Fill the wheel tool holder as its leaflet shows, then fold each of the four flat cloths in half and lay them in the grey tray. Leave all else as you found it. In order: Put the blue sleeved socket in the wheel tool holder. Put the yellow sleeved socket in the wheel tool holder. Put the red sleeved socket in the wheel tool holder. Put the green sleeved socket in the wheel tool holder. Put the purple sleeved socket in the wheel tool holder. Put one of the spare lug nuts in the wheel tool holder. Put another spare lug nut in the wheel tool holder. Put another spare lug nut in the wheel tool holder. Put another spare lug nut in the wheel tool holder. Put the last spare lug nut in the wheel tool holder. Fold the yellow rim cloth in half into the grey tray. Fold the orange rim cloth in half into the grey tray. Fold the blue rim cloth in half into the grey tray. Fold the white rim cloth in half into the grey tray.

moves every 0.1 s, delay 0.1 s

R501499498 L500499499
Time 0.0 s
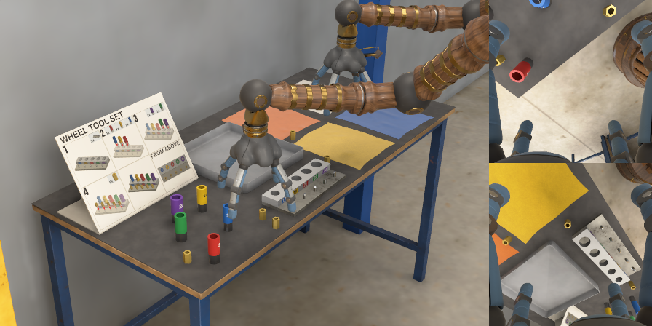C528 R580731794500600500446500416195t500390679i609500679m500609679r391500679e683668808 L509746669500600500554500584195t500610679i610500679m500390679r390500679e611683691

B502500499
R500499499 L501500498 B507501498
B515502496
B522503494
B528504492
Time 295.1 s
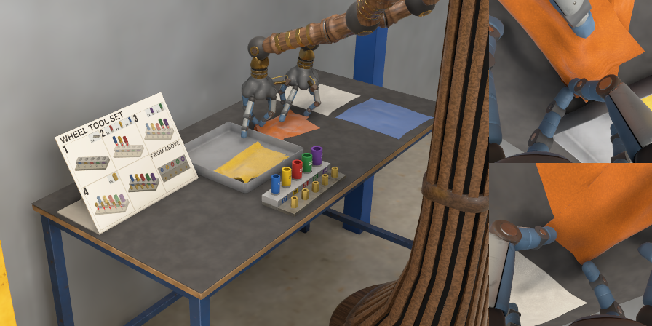C528 R550784893488599506412486545059t500460679i646500658m500539679r354500657e657678890 L513781857500600500589500455000t500510677i616500677m500492677r384500677e594667804

hold
hold
R501500497
R502500496
R504499494
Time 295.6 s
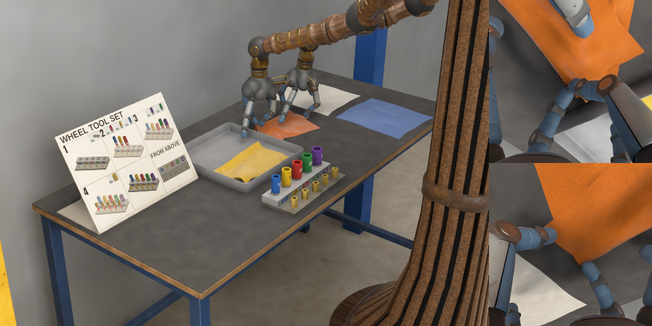C528 R550785893488599506412487545058t500461679i646500658m500539679r354500657e657678889 L513781857500600500589500455000t500510677i616500677m500492677r384500677e594667804

R504499492t500498500
R505499491
R505499490
R505499489t500498501
R506499489t500500501e501500500
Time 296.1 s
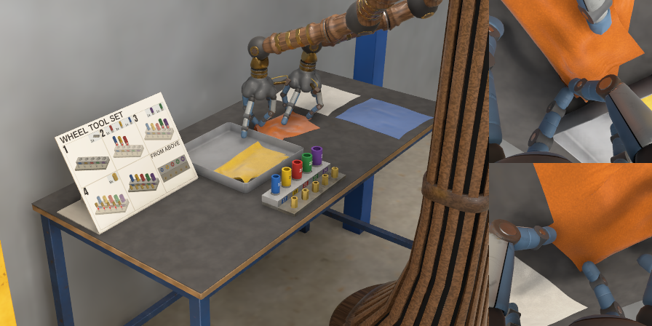C528 R553785889488599506412486545060t500460678i646500658m500539679r354500657e659680889 L513781857500600500589500455000t500510677i616500677m500492677r384500677e594667804

R505499490
R503500492
R502500493t500499500
R502500494
Rt500498500
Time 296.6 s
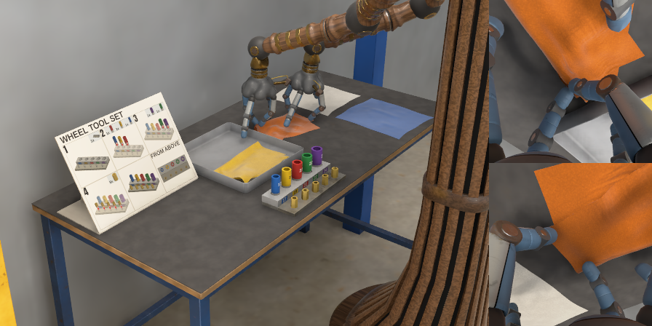C528 R555785885488599506412486545058t500462679i646500658m500539679r354500657e661680889 L513781857500600500589500455000t500510677i616500677m500492677r384500677e594667804

R501499498
Rt500497501
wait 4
R501500497
R502500496 L501499498500501500500
R502499494 L501499498500502500500
R502499492 L500499498500502500500
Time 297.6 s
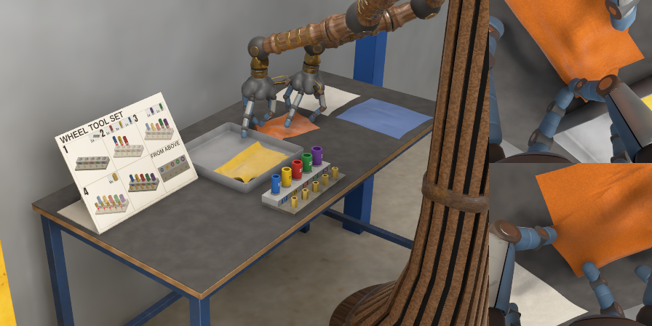C528 R555785885488599506412486545059t500461679i646500658m500539679r354500657e662680888 L513781857500600500589500454000t500510677i616500677m500492677r384500677e594667804

R503499491 L500499498500503500500
R504499490t500498501 L500499498500503500500
R504500489 L500499499500503500500
R503500489 L500499499500504500500
R503499489 L500499499501504500500
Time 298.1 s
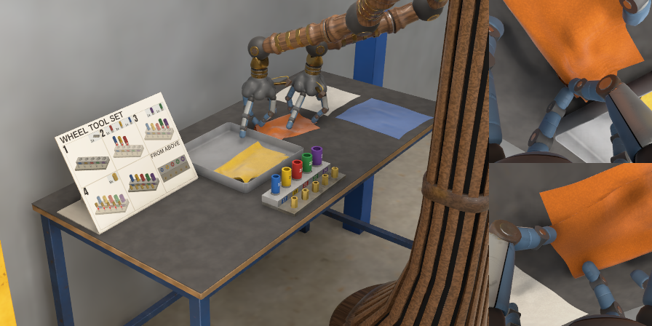C528 R557785880488599506412486545059t500461679i646500658m500539679r354500657e664682887 L513781857500600500586500450000t500510677i616500677m500492677r384500677e594668804

R503499489 L500499498501503500500e494497502
R503500489 L500499498500503500500e494497502
R503500489 L501498499500504500500
R503499488 L501499498500504500500
R503499489 L500499498500503500500
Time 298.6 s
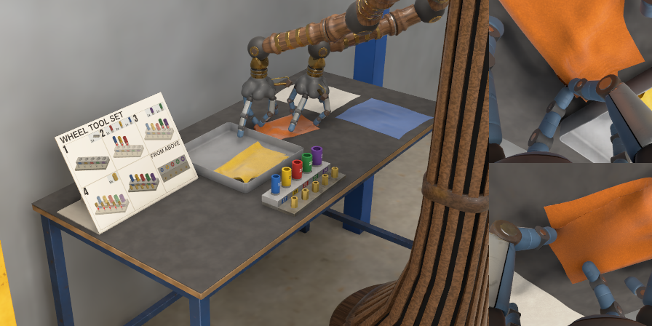C528 R559785875488599506412486545059t500461679i646500658m500539679r354500657e665683886 L513781857500600500583500444000t500510677i616500677m500492677r384500677e594667804

R502499490t500498500e497500500 L500499498500503500500
R501500491
R501500493 L500499499500502500500
R501499495
R501499497
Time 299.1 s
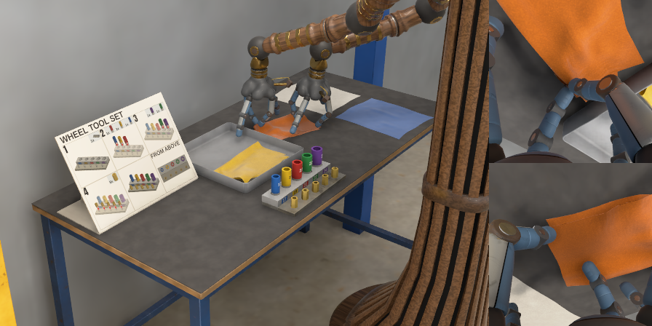C528 R560785871488599506412486545060t500459679i646500658m500539679r354500657e666683886 L513781857500600500580500439000t500510677i616500677m500492677r384500677e594668804

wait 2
Rt500500501
R500499498
R501499497
R502500496
R502500495t500500499
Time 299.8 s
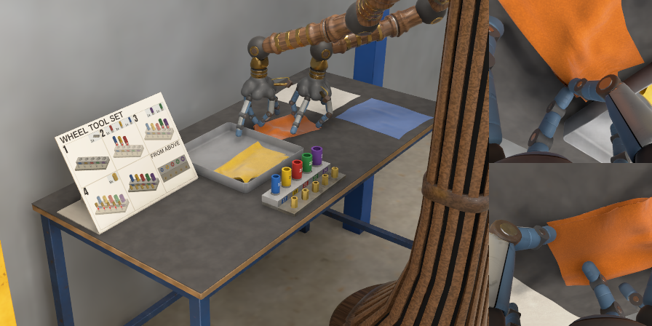C528 R560785870488599506412486545060t500460679i646500658m500539679r354500657e666684886 L513781857500600500579500439000t500510677i616500677m500492677r384500677e594668804

R502499494
R502499495t500499500
R501499497
hold
hold
R500497499
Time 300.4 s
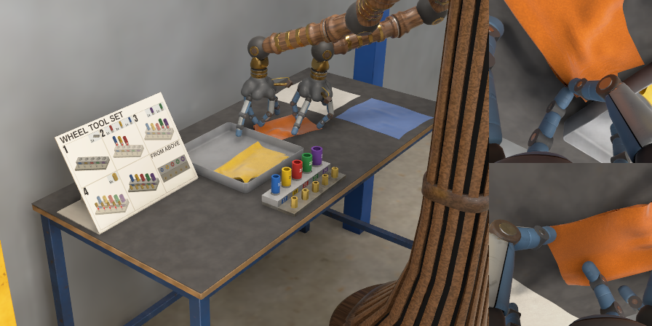C528 R561785868488599506412486545060t500460679i646500658m500539679r354500657e667684885 L513781857500600500579500439000t500510677i616500677m500492677r384500677e594668804

R500495499
R501492499
R500490499
R498489503500501499500
R497490505499502498500
